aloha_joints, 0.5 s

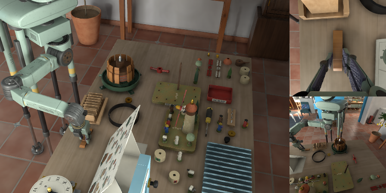R joints 78 94 -88 98 -70 94 -99, 650 -200 28, -14 24 -96, 87 49 -1, 27. Torso joints 608. Base. Camera 1572 -804 1251, -49 56 -66, 74 67 2
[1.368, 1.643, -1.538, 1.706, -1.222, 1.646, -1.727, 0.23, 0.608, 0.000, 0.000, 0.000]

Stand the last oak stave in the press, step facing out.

[1.366, 1.671, -1.510, 1.702, -1.192, 1.669, -1.709, 0.14, 0.608, 0.000, 0.000, 0.000]
